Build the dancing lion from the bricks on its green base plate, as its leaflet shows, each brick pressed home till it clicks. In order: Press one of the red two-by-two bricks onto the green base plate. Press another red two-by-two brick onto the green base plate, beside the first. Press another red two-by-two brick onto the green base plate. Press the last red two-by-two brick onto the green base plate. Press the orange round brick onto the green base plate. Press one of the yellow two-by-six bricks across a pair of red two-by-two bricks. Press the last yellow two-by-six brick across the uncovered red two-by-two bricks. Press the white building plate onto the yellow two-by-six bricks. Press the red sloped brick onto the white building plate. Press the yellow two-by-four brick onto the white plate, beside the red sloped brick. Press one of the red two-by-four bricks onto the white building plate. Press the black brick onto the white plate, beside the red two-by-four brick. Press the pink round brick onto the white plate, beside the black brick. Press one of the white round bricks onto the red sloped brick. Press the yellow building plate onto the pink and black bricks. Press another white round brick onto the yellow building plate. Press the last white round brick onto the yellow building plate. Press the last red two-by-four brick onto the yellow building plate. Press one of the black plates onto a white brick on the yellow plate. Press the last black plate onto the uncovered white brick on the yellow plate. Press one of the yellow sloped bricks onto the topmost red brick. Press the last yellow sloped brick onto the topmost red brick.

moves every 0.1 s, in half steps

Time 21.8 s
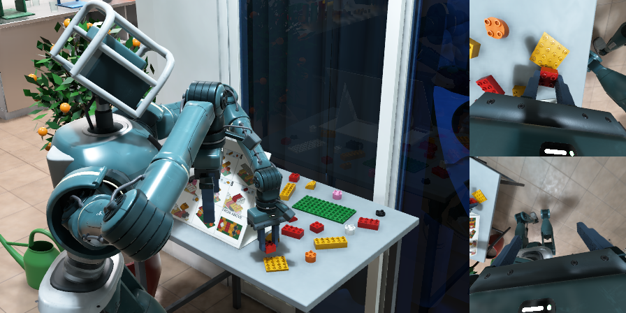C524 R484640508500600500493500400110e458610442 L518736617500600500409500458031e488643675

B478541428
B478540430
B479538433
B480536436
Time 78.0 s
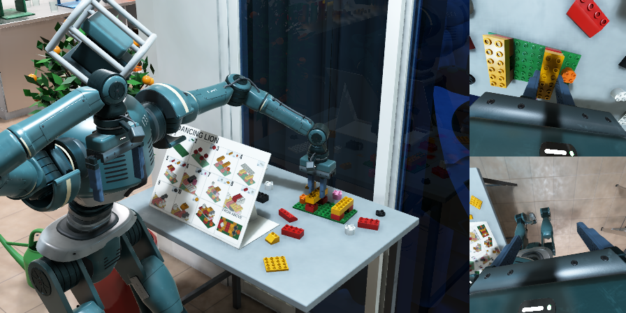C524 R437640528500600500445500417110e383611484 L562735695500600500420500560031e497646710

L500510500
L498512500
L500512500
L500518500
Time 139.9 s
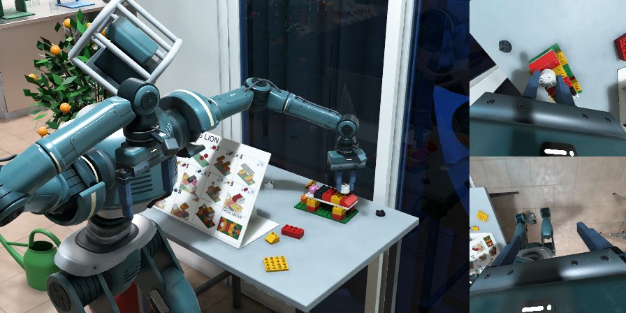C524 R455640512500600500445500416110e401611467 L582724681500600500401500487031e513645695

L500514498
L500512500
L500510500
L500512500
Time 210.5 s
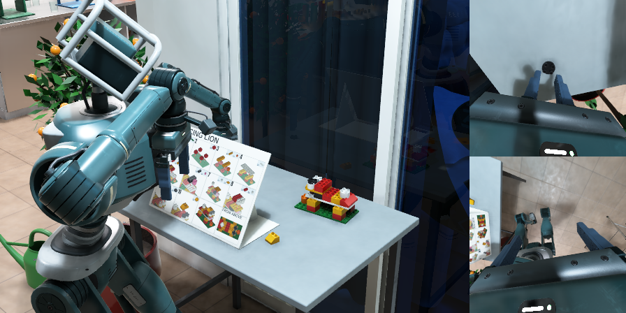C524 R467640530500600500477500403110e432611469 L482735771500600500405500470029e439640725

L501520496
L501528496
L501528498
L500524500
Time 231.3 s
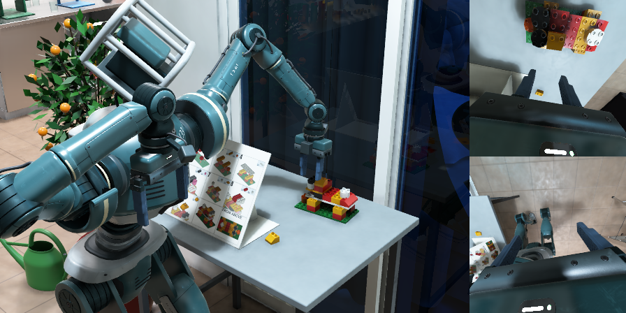C524 R463640504500600500445500416110e409611459 L553712677492599492573500431048e508600681

L433552423487516513500
L431552423487516513500
L431552423489516514500
L431552425491516514500
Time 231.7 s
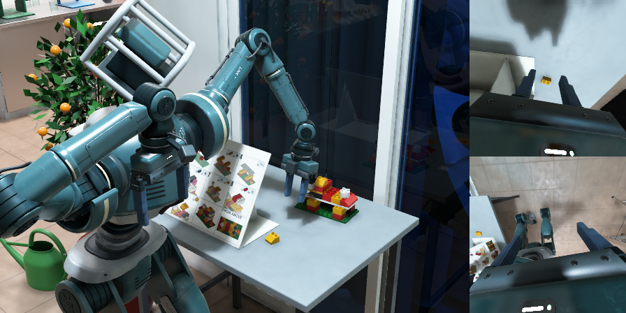C524 R463640504500600500445500416110e409611459 L538722661482597484564500423048e512604681

L433550429490516512500
L439544436490514510500e534536497
L450538444492510510500
L462530458494508508500
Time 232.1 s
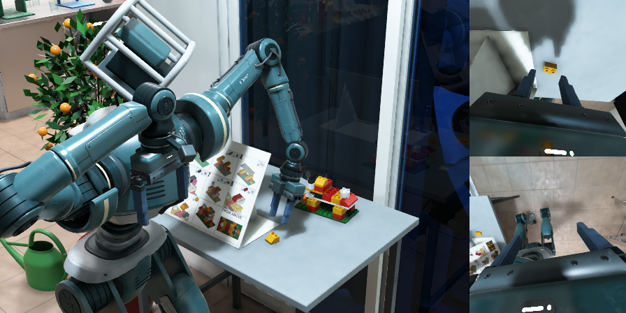C524 R463640504500600500445500416110e409610459 L525732648472594481556500417048e519611680

L473520471494506506500
L485510485
hold
hold
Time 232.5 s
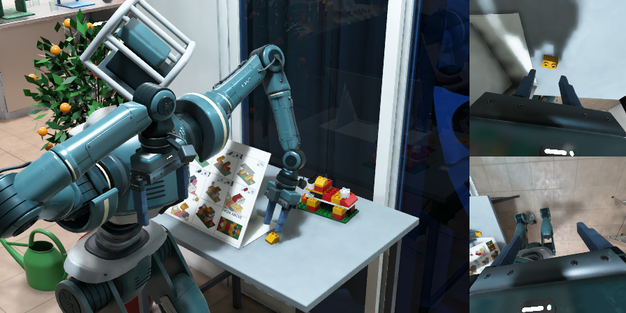C524 R463640504500600500445500416110e409610459 L522734644469593479554500416048e521615681

hold
L502520502502502500500
L502538502
L500540502
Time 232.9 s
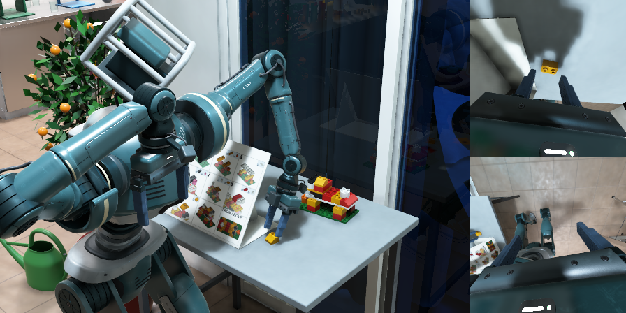C524 R463640504500600500445500416110e409611459 L522739644468593480553500415048e522619682

L500530502
L500516500
hold
hold
hold
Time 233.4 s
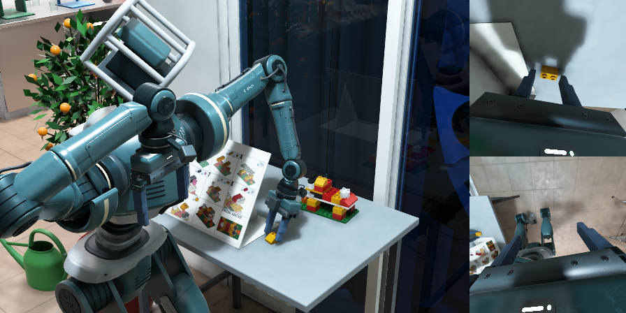C524 R463640504500600500445500416110e409611459 L522742644468593480553500415048e523623683

L500500500500500500460
L500500500500500500460
L500500500500500500460
L500500500500500500463
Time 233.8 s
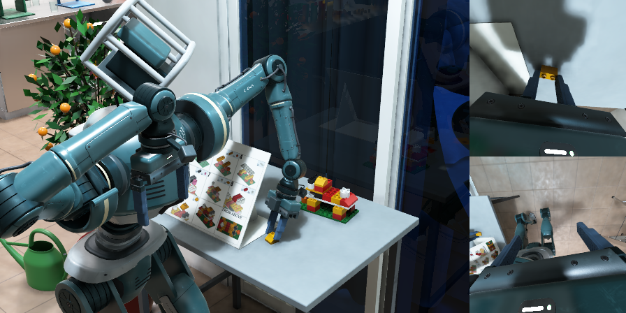C524 R463640504500600500445500416110e409611459 L522742644468593480553500415031e523623683

hold
hold
L500488500
L500464500500502500500
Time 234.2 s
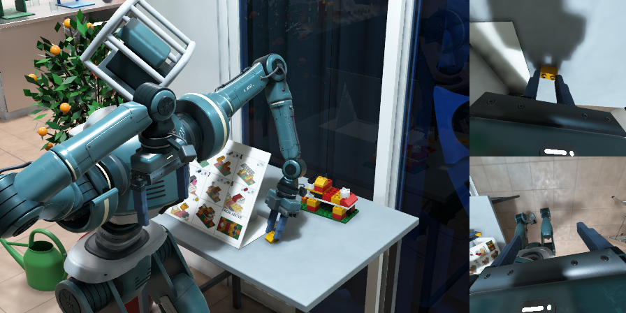C524 R463640504500600500445500416110e409611459 L522741644469593480553500415031e523622682

L500444502500518500500
L496434504500540500500
L496430504500556500500e489442476
L498428506500562500500e485442477
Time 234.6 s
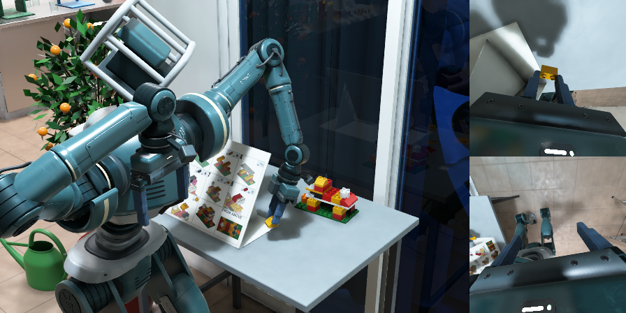C524 R463640504500600500445500416110e409611459 L522727645465593490526500403031e520610679

L502428510500562502500e481448481
L507430514500562502500
L513434521502562502500
L521440531502562500500
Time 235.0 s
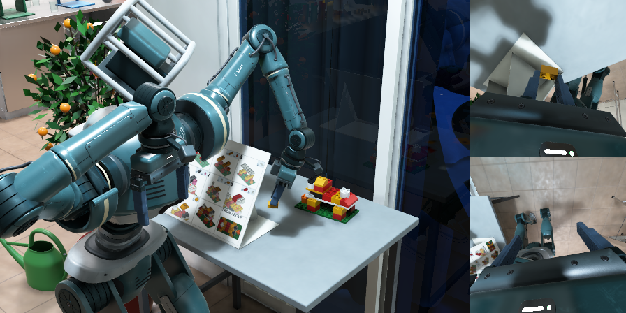C524 R463640504500600500445500416110e409610459 L524712648463593507481500402031e515600675

L530448539500562500500
L538460546500562500500
L544472552502562500500e486488497
L548484556502562500500e494492496
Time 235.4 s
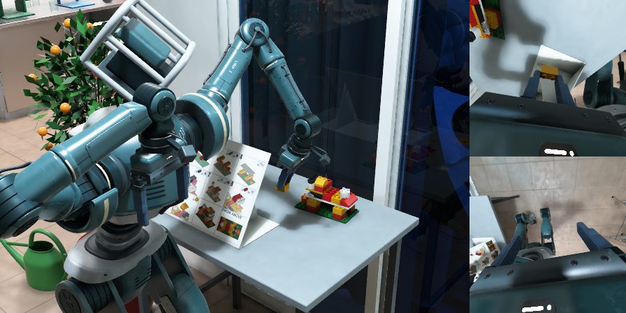C524 R463640504500600500445500416110e409611459 L532705658470593522440500420031e510595675

L550492558502562500500
L552496558502562500500
L552500558502562500500
L552500558500562500500
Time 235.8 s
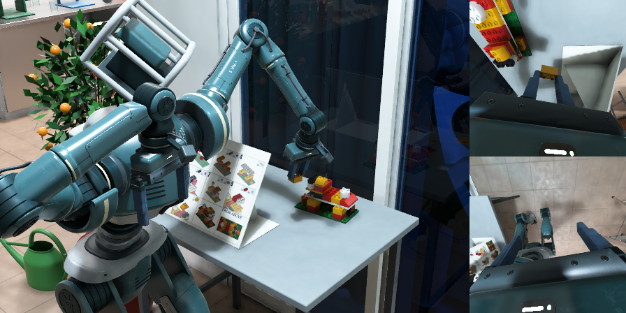C524 R463640504500600500445500416110e409611459 L541704669481593532414500449031e509596676

L552500556500562500500
L552500554502564498500
L552500554502564498500
L552498554502562500500e490500506
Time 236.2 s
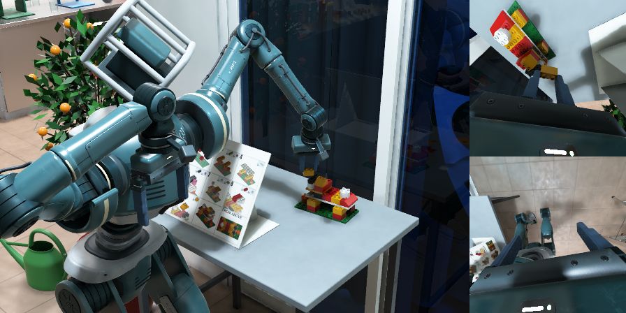C524 R463640504500600500445500416110e409611459 L554704682500593537400500499031e507597679

L552500554500562500500e490504508
L552504554500562500500
L552510550500562500500
L550518546502560500500
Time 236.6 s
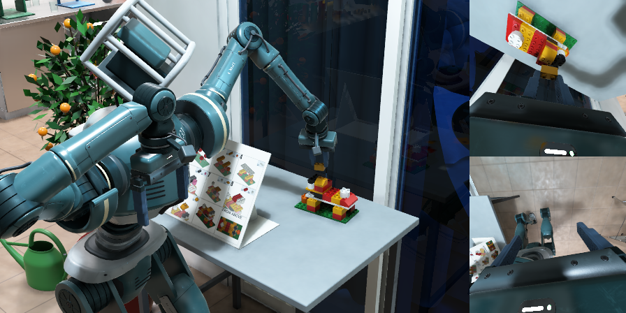C524 R463640504500600500445500416110e409611459 L565706693515593533409500542031e505599682

L538524537502550498500
L521530519500534498500
L508526508500518500500
hold
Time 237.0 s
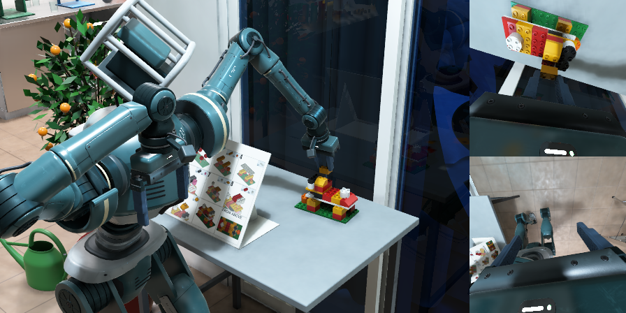C524 R463640504500600500445500416110e409611459 L569711696523593529420500560031e506604685

hold
hold
hold
L502504498500502500500
L504508496
